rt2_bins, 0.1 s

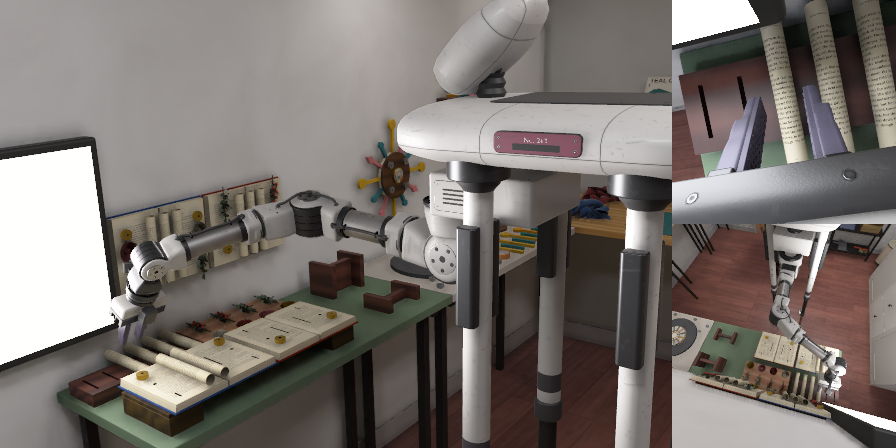R 873 345 110, 50 0 -87, 0 -100 0, 31. Base. Camera -456 1153 723, 64 -73 -25, -76 -65 -5

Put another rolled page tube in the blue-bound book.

0 131 129 119 128 128 128 183 128 128 128
